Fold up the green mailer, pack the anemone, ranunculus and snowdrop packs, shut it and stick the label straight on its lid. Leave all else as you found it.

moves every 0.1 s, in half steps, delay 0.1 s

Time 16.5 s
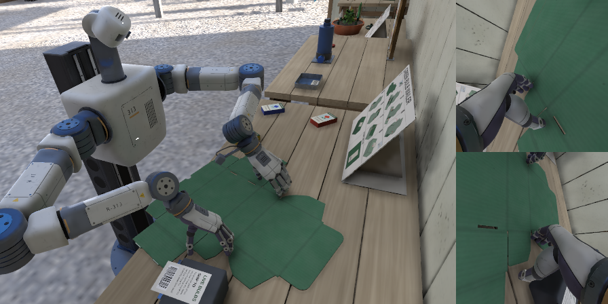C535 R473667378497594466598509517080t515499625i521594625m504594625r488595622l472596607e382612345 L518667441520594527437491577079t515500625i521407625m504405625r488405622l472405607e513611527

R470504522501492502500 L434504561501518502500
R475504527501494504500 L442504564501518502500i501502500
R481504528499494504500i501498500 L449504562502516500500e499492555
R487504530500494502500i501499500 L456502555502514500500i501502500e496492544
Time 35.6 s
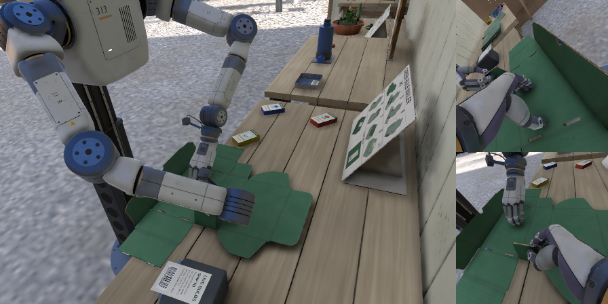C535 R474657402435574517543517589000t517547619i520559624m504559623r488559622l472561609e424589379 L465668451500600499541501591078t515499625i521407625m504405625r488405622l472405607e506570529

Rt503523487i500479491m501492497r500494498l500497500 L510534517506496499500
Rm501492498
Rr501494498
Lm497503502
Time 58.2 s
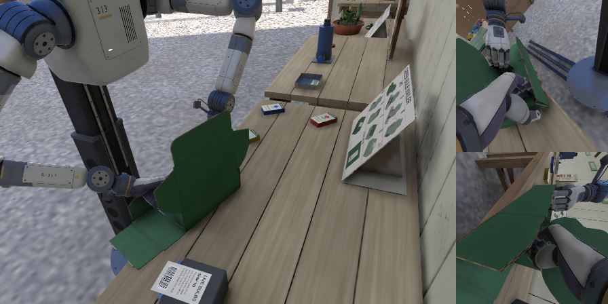C535 R449659408565562456557499582000t520548620i523560626m505556625r488552621l472555609e335591387 L468660462503600504562495578036t516477624i521427625m504425625r488424622l472427609e512545518

Lt498497500i500501501r500501500
Lt498498500m500501500
Lt498498500m500499500
L499502496t498498500i500500499r500501500
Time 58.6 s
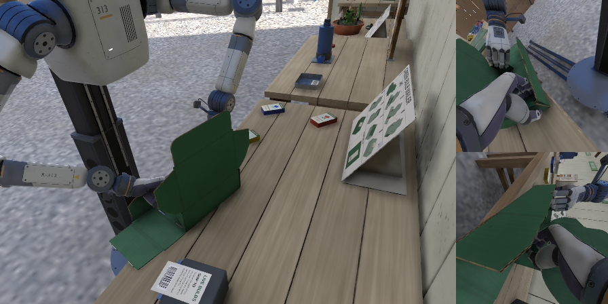C535 R449659408565562456557499582000t520548620i523560626m505556625r488552621l472555609e335591387 L468660462503600504562495578037t516479624i521428626m504426625r488425622l472429609e512545518

Lt498499500i500499500
Lt499499500m500501500
Li500498500
Lt499499500
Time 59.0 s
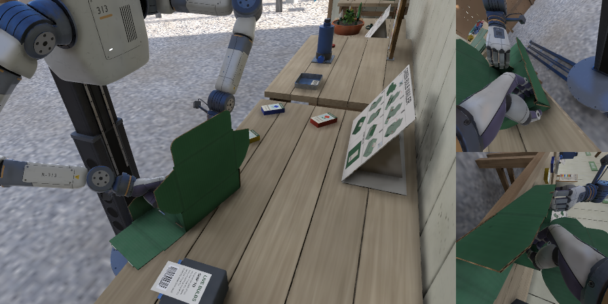C535 R449659408565563456557499582000t520548620i523560626m505556625r488552621l472555609e335591387 L468660462503600504563495578039t515481625i521427625m504426625r488426622l472429609e512545518

Lm500500501e501506506
Le501516521
Lt500499499e501532539
Le499544555
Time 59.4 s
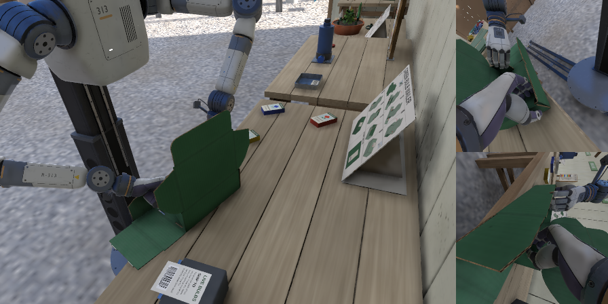C535 R449659408565563456557499582000t520548620i523560626m505556625r488552621l472555609e335591387 L468660462503600504563495578041t515482625i521426625m504425626r488426622l472429609e512548522

Le495554565
Lt500498500m500501499e491556566
Le485558562
Le480562561
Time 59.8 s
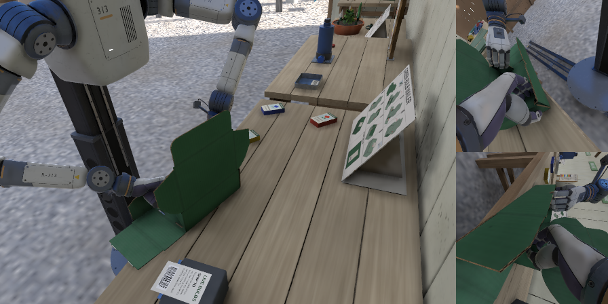C535 R449659408565563456557499582000t520548620i523560626m505556625r488552621l472555609e335591387 L468660462503600504563495578042t515482624i521426625m504424625r488426622l472429609e510559535

Le475562556
Li500501500e472560551
R496514499 Lt500495500i500502500m500503500r500501500e469558546
R503504497506502508500 L502502500497506503500t501490499i499505500m500504500e475542535
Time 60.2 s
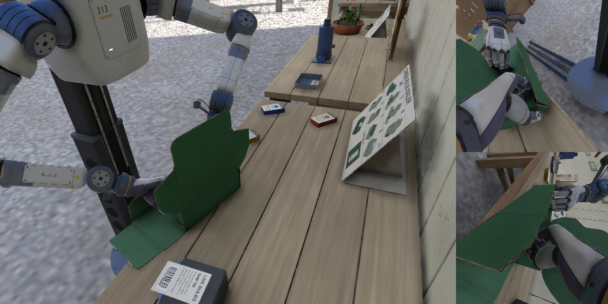C535 R449659408565563456557499582000t520548620i523560626m505556625r488552621l472555609e335591387 L468660462503600504563495578041t515481624i521426625m504424625r488426622l472429609e505571545

R508492492513502515500 L504500501494510507500
R512486491514500518500 L506500501495508505500t501490498i500505499m500504499r500502500
R513486489511500515500 L506500501t500489498i500506499m500505499l500502500
R506494493508500510500 L503500503t500489498i500507499m500505499
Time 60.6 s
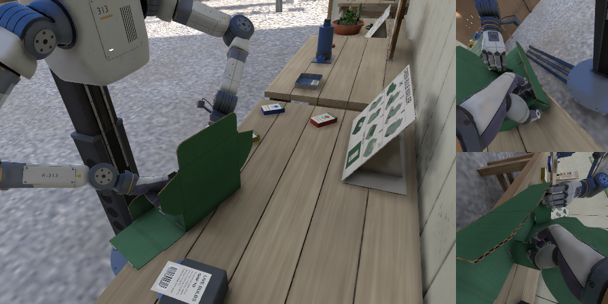C535 R450658406557572462557498582000t521548620i524560626m505556625r488552621l472555609e343586375 L469660462500600501566499575033t516476624i521429625m504428625r488428622l472430609e503573548

L503498505t499489498i500507499r500502499
L503498507t500489497i500508498m500504499l500502500
L503500505t500489497i500509498m500505499r500502500
L505500505t501489497i500508498m500505499l501502500
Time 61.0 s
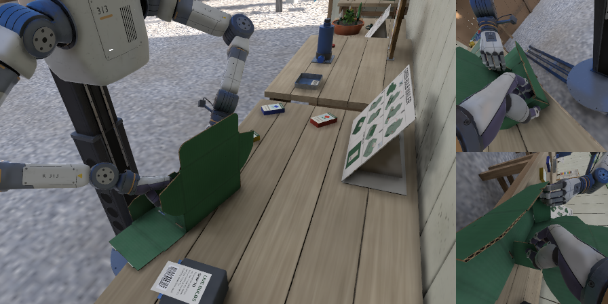C535 R450657406556574463557498582000t522549620i524560626m505555624r488552621l472555609e344585373 L470659463500600500566499575022t515470623i521433624m504432624r488430621l472432609e503573549

L505500505t501489498i500507499r500501500
Rt498524486 L505500505t501489498i500508499m500503500r500502500l500502500
L503500505t500490497i499508498m500504499l500502500
L503500503t500488496i499511497m500505499r500502500l500503500
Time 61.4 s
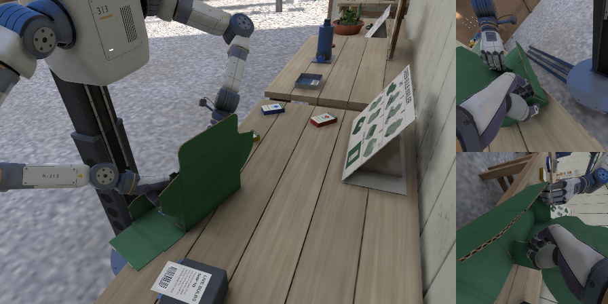C535 R450657406556574463557498582000t522549619i524560626m505556624r488552621l472555609e344585373 L470659464500600500566499575015t515466622i521435625m504435624r488432621l472434609e503572550

Lt501487496i499512497m501506499r500502500l500503500
L501500502t501486496r500502500
Rt497523486 L501498502t502484494i500513496m500506498r500502499l500502500
R502500500 L496498507500498500500t502482493i500514495m500507498r500503499l500502500
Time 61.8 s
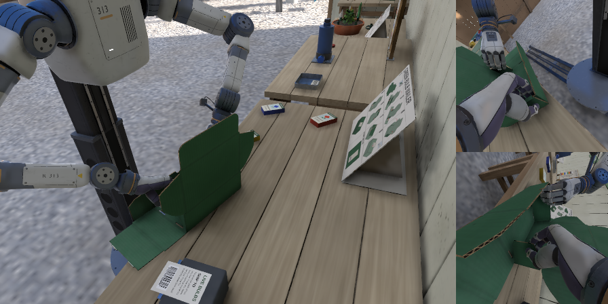C535 R450657406556574463557498582000t522549619i524560626m505556624r488552621l472555609e344585373 L471659464500600500566499575014t515465623i521436625m504435625r488434621l472437609e503572551

R503500503 L489500510500494500500t502481493i500515495m500508498
R504502509 L479502520500488500500t502480493i499516495
R507500514 L471502528500482500500t502478491i499517494m500509497l500501500
R508500518 L461502534500478500500t502476491i499518494m501510497
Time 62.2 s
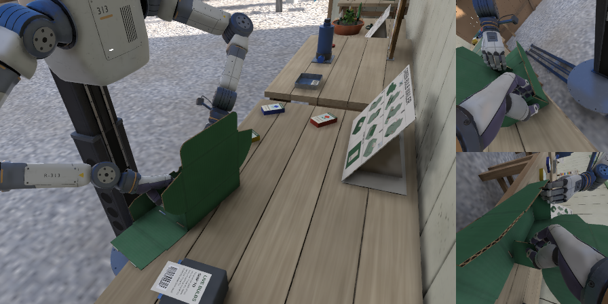C535 R451657408556574463557498582000t522549620i524560626m505556625r488553621l472555609e345586373 L467659467500600500561500580014t515465623i521437625m504436625r488436621l472439609e502573555

R510500519 L457500535500476500500t503475489i499519493m501510496r500502500l500501500
R510500517t496523486m500491495r501494498 L458500531502476500500
R509500514 L461502528502476500500t503474489i499520493m500511496
R508502510 L470502522502480500500t504473488i500521492r500503499
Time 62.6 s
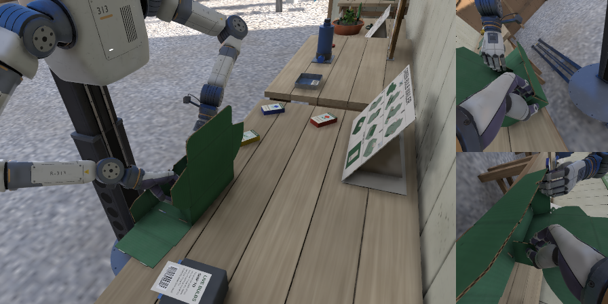C535 R453657412556574463557498582000t521549620i524560626m505557625r488555622l472555609e346589375 L459658473500600500547500588013t514465623i520437625m504436625r488436621l472439609e496577564

R505502505 L480502516500486500500t504472487m500512496r500504499
R504502501m500489495r501491496 Lt505471486i500522491m501512495l501502500
hold
Lt505469485i499523491m501513495
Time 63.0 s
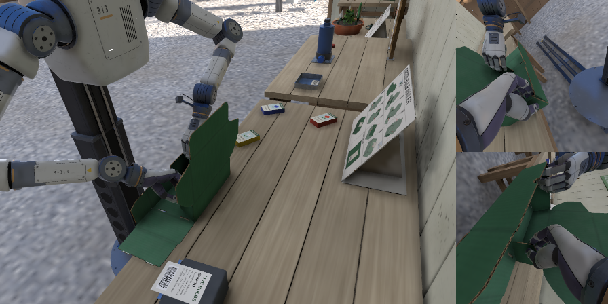C535 R453657414556574463557498582000t521549620i524560626m504557625r488555622l472555609e347590376 L457658474500600499542501591013t514465623i520437625m504436626r487437621l472440609e492580568

L499502504
Lt505468484i500523490r501504499l500502499
hold
L501502504
Rt496523487
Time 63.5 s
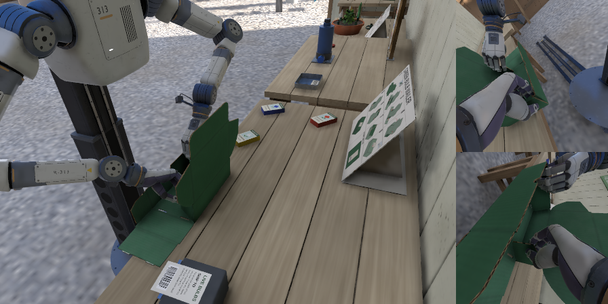C535 R453657414556574463557498582000t521549620i524560626m504557625r488555622l472555609e347590376 L456658474500600499542501591013t514465623i520438625m504437626r488437621l472440609e492580567

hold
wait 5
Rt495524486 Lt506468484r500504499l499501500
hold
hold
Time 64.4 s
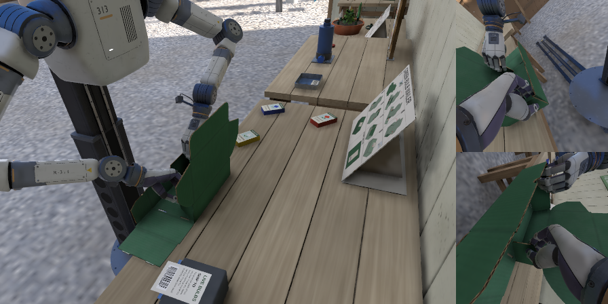C535 R453657414556574463557498582000t520548620i524559626m504557625r488555622l472555609e347590376 L456658474500600499542501591013t514465623i520438625m504437626r488437621l472440609e492580567

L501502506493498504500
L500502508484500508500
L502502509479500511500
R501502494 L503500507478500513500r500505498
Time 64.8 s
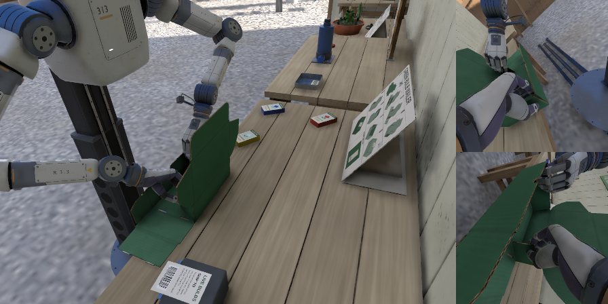C535 R453657414556574463557498582000t520548620i524559626m504557625r488555623l472555609e347590376 L456658474496600492542509590010t515463623i521438625m504437625r488437621l471440609e492577570

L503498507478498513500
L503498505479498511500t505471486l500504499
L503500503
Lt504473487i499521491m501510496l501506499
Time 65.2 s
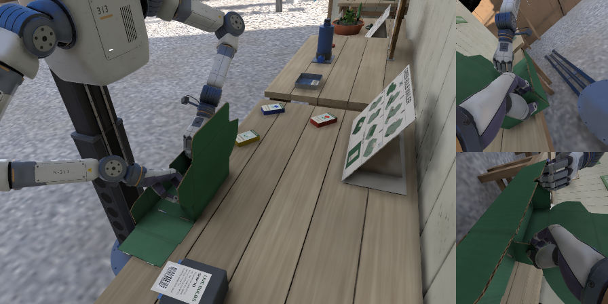C535 R453657413556574463557498582000t520548620i524559626m504557625r488555623l472555609e347589375 L456658475489597478542525588003t515459621i520441624m504441625r487439620l471438609e497571568

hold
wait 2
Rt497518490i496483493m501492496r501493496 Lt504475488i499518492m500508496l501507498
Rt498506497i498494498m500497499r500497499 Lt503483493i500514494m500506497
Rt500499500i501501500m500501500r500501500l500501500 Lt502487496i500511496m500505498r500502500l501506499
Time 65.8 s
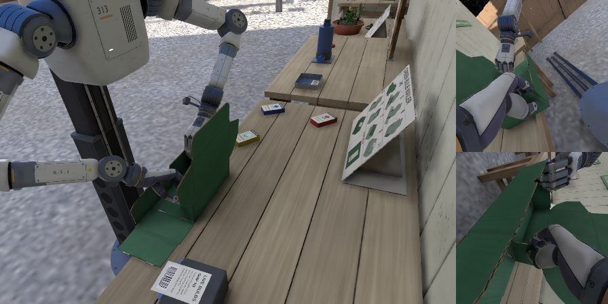C535 R453657413556574463557498582000t520548620i523560626m504557625r487555622l472555609e347589375 L456658475489597478542525587003t515460622i519442624m504441625r487439620l471438610e498571568

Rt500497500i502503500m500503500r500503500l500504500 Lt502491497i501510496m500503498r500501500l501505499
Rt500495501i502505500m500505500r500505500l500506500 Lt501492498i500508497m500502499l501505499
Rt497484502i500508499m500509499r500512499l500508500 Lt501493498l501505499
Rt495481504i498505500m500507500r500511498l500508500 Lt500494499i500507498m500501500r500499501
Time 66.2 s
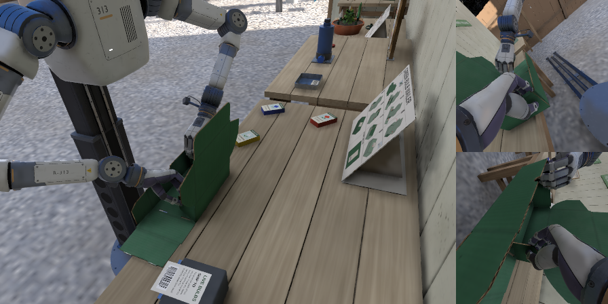C535 R453657413556574463557498582005t520543621i525564626m504562625r487560623l472560609e346590376 L456658475489597478541525588005t516462623i521442625m504441625r487440620l472440609e497571568

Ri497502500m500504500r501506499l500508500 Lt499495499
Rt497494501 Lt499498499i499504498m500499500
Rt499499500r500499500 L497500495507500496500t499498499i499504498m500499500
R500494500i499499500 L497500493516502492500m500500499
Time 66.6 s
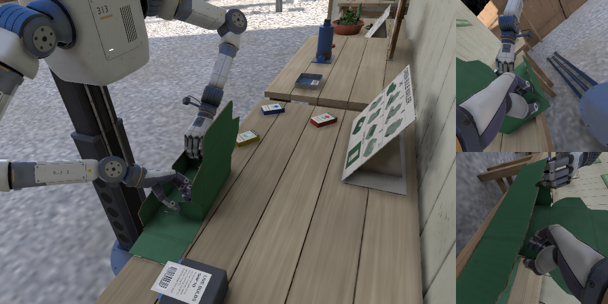C535 R453657413556574463557498582026t515526624i522568626m504567625r488568622l472569609e346590376 L456658475489597478541525588006t516463623i521442625m504441625r487439621l472442609e496573570

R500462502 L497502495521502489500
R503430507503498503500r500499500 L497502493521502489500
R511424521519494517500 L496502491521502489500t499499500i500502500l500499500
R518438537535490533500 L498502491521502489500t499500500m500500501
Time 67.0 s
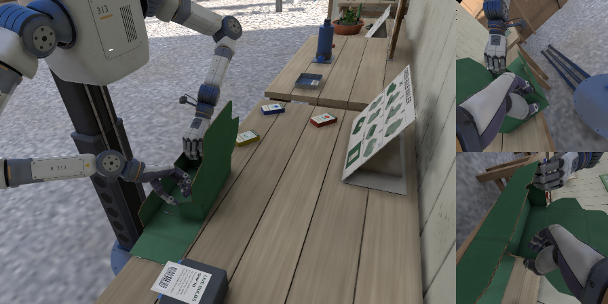C535 R454649414555576465557497582026t515526624i521567626m504567625r487568621l472569609e350584369 L456659474496600492543509590007t515464623i521442624m504441624r487439621l473444609e492579569

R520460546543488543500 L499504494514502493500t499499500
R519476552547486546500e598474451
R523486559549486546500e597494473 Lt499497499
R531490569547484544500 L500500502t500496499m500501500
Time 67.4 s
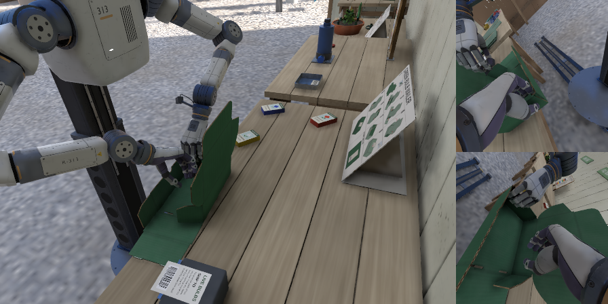C535 R456642425532594493552488585025t515527624i521567626m504567625r487567621l472569609e369579358 L456659473500600500544500590008t515465624i521442625m504441625r487439621l472443609e492581567

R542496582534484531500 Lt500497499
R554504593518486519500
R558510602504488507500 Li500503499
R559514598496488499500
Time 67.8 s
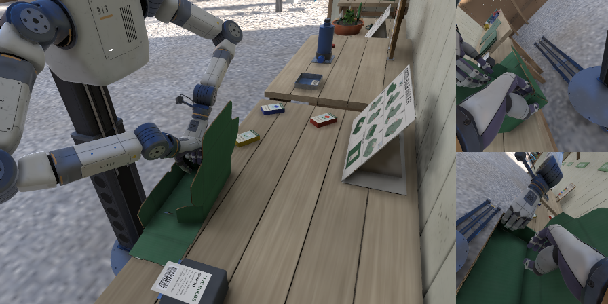C535 R464642442513598514546481587025t515527624i521567626m504567625r487567621l472569609e389589364 L456659473500600500544500590007t515465624i521442625m504442625r487439621l472443609e492581567

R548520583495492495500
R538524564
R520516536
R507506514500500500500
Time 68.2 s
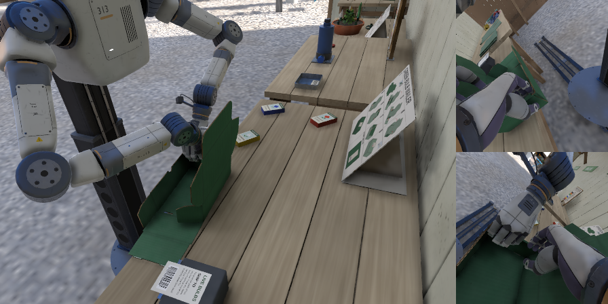C535 R474646458514598513542483589025t515527624i521567626m504567625r487567621l472569609e400597374 L456659474500600500544500590007t515464624i521442625m504442625r487439621l472443609e492581567

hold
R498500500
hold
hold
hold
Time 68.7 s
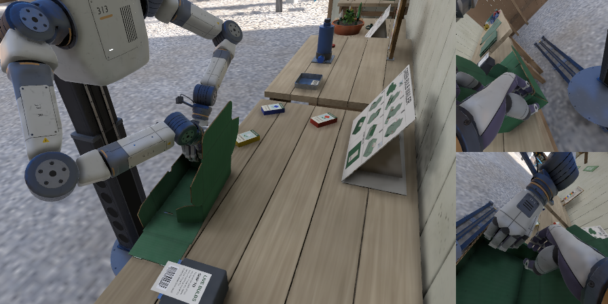C535 R474646458514598513542483589025t515527624i521567626m504567625r487567621l472569609e400597374 L456659473500600500544500590007t515465624i521442625m504442625r487439621l472443609e492581567

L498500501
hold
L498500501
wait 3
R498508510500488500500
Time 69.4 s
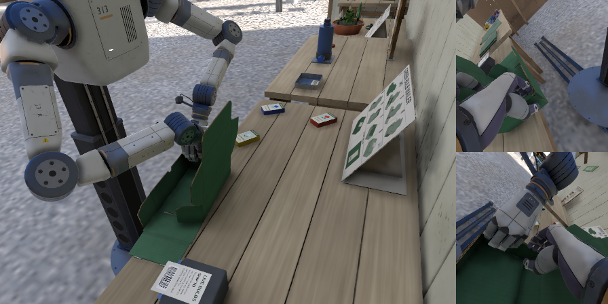C535 R474646458514598513542483589025t515527624i521567626m504567625r487567621l472569609e400597374 L456659474500600500544500590007t515465624i521442625m504442625r487439621l472443609e492581567

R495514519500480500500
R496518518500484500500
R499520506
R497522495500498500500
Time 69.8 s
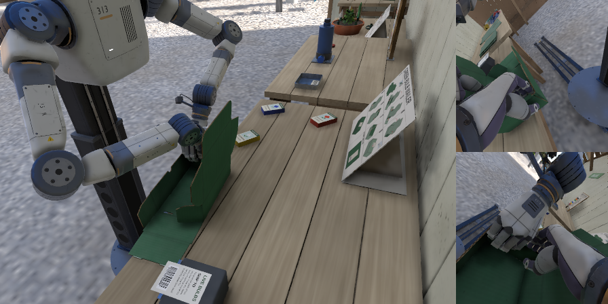C535 R473649461513598514533483593025t515527624i521566626m504567625r487567621l472569609e403597375 L456659474500600500544500590007t515465624i521442625m504442625r487439621l472443609e492581567

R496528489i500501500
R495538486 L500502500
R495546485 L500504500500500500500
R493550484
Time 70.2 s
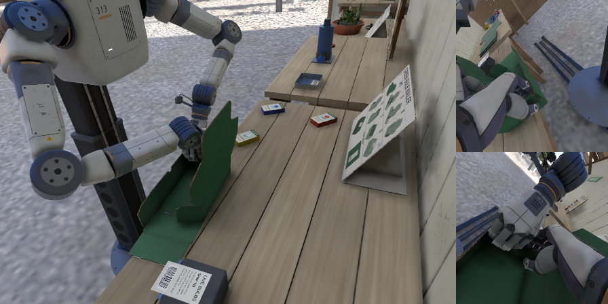C535 R473650461514598517532479593026t515527624i521568625m504567625r487567621l472569609e402597375 L455659474500600500544500590007t514465624i521442625m504442625r487439621l472443609e492581567

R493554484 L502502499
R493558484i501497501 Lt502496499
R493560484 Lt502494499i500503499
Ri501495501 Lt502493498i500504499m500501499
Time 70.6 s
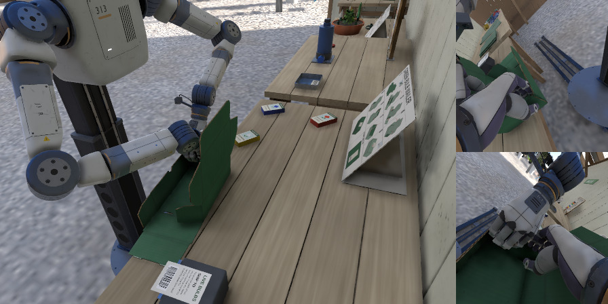C535 R473650460515597520532477592027t515527624i521571624m504567625r487567621l472569609e400597374 L455659474500600500544500590007t514465624i521442625m504442625r487439621l472443609e492581567

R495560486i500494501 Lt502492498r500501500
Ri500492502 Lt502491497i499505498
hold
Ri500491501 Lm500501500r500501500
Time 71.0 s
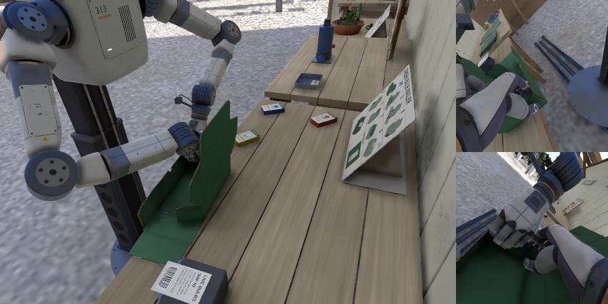C535 R473650460515597521532475592027t515527624i521570625m504567625r487567621l472569609e400596374 L455659474500600500544500590006t514464624i521443625m504443624r487440621l472443609e492581567

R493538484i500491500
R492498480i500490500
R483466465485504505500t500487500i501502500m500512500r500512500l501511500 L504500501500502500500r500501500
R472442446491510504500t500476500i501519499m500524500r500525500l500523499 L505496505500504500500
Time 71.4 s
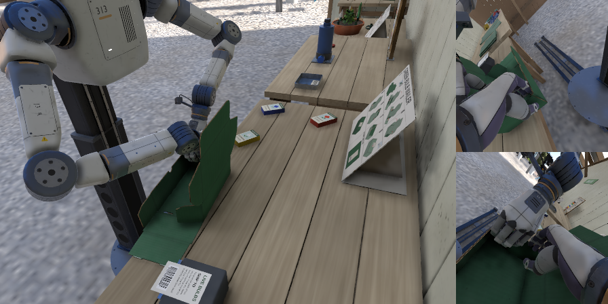C535 R471650457513598517532480593025t515526624i521565627m504568625r487567621l472569609e399595371 L455659474500600500544500590006t515463623i521442625m504443624r487441621l472443609e492581567

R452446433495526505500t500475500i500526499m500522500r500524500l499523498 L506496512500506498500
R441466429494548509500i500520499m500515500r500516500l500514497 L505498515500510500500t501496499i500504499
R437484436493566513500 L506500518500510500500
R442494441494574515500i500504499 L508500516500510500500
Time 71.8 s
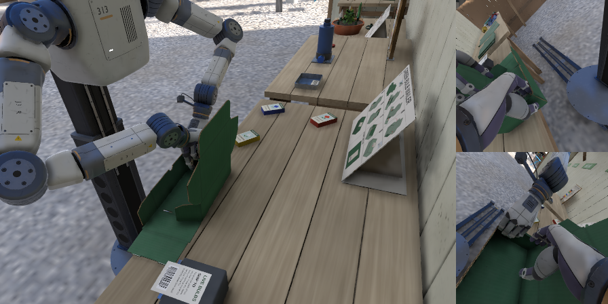C535 R462640444512599509554486583076t515501624i521592626m504592626r487594622l472594607e382588364 L456659476500600500549500587006t515464623i521442625m504443625r487441621l472443609e494578568

R443500444494576515500l500500501 L505500514t500497500i500502500
R443500444494576515500l500499501 L503500507500504500500t500499500i499500500m500499500
R441500445497576514500 L500500502500498500500t500502500i500498500m500498500r500498500l500498500
R439504443500576510500l500501500 L505498497500492500500t500504499i500496499m500495500r500495500l500495500
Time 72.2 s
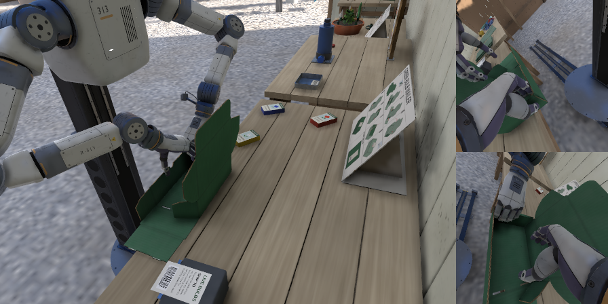C535 R450639432504600502589495546079t515499624i521594625m504594626r487595622l472594607e362588366 L457659478500600500552500585008t515464624i520441625m504442625r487441621l472443609e494576569

R438508442503578507500l500502499 L507494496500486500500t500511500i500489500m500488501r500490500l499487500
R438512442503578503500 L509490496500482500500t500519500i500481500m500485500r500485500l499481501
R437514446506578501500 L512470493500484500500m500484501
R435516446508576500500 L511438488m500489500r500489500l501488500
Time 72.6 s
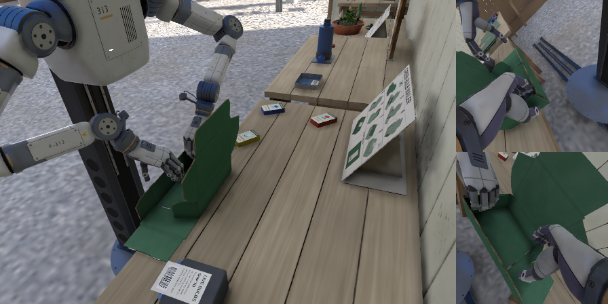C535 R438641421502600503600498494080t515499624i521594625m504594626r487595622l473594608e344583372 L459657477500600500544500590036t515479624i520426625m504429625r487428621l471426610e492577571

R437520446508576500500 L515428462500496498500t500504500
R439530447506576499500e434488546 L518448422502496499500
R452546458506566499500 L521486394
R474564478504544501500 L520522390502496499500e521532392
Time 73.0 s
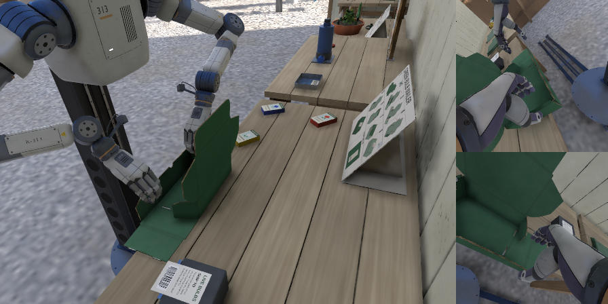C535 R426645411506600507584499445080t515499624i521594625m504594626r487595622l473593608e331580380 L462645467500600500540499592049t515485624i521421625m504421625r487421621l473418609e497577561

R491568494502524500500 L515558417502496499500
R501558504500510500500 L508592459
R503538507500504500500 L502604492
R501518504 L499592506
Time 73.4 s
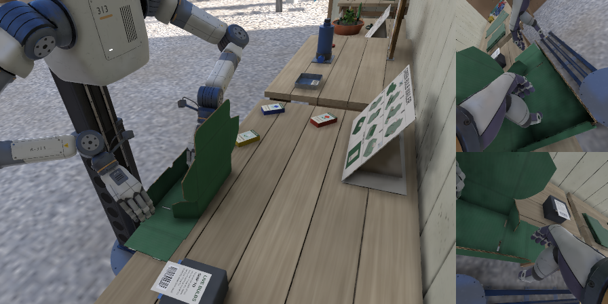C535 R425657409507599508574500433080t515499624i521594625m504594626r487595622l473593608e330587388 L464658453501600502538498592050t515485624i521421625m504420625r487420621l473418609e496585548

L502566509
L504546509
L504528509
Li500498501
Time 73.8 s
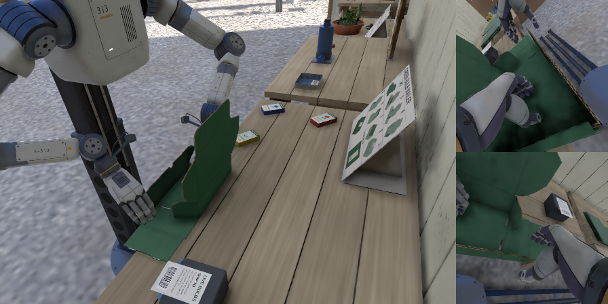C535 R424658410507599508574500433080t515499624i521594625m504594626r487595622l473593608e330587389 L464668454500600500539500592048t515485624i521422624m504422624r487420621l473418609e494587548

hold
Lt500501501i501498501m500498501
hold
Lt500501501i501497501
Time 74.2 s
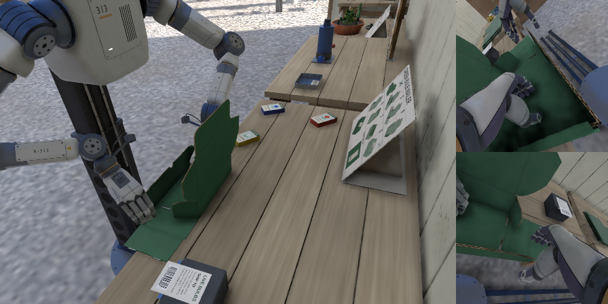C535 R424658410507599508574500433080t515499624i521594625m504594626r487595622l473593608e330587389 L465668454500600500539500592048t515485624i521422625m504422625r487420621l473418609e494587548

L504528511i500497502m499498502
R504500499 Lm499497502
R505500497 Lt500502501
Li501495501
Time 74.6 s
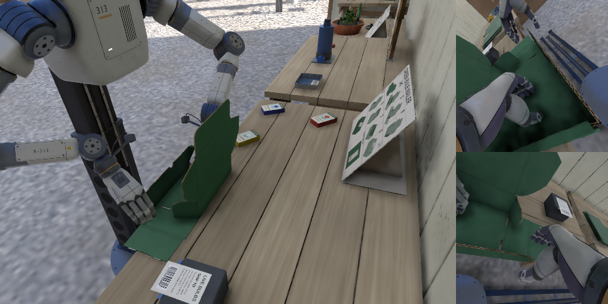C535 R425658410507599508574500433080t515499624i521594625m504594626r487595622l473593608e330587389 L465668454500600499539501592048t515485624i521423626m504422626r487420621l473418609e494587548

hold
hold
Lt500503500m499496500
R507500497 Li500494500
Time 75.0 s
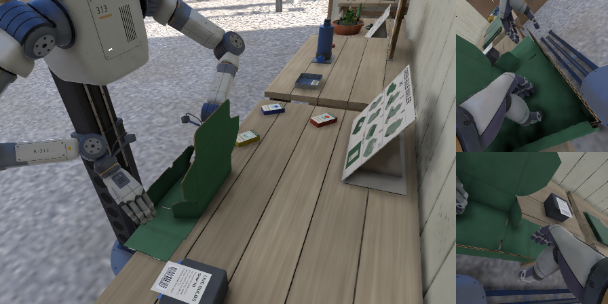C535 R425658409507599508574500433080t515499624i521594625m504594626r487595622l473593608e330587389 L465668454500600500539500592048t515484625i521422626m504421626r487420621l473418609e494587548

R520500486 Lt500504500
R537498476 Li500494500m500498500
R550498469
R558498471 Li500494500m501499501
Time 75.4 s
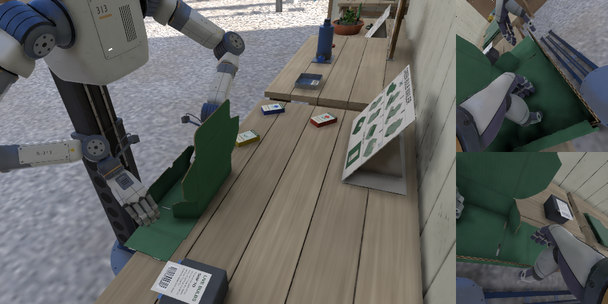C535 R430657406507599508574500433080t515499624i521594625m504594626r487595622l473593608e334590387 L465668454500600500539500592049t515484624i521422625m503419625r487420621l473418609e494587548

R563498486500496500500e548532489 Lt500505500
R565498503498492500500
R560498524500484500500 Li500493500
R552500539500478500500t501503501 Lm501499501
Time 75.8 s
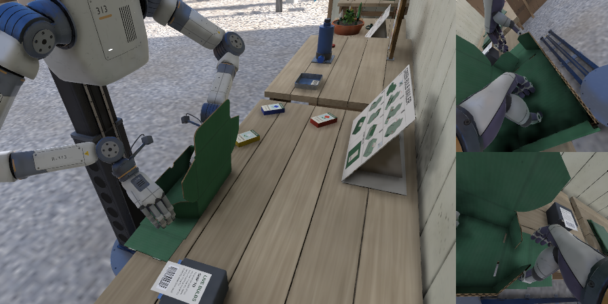C535 R442657406507599508577500437081t514498624i521594625m504594626r487595622l473593608e343597386 L465668454501600500539500592049t515485624i521422625m504420625r487420621l473418609e494588548

R543500551500480500500 Li500493501
R536500558500486500500 Lt499505501
R524500563t503500500 Lm500500501
R514502563t503499500e517532541
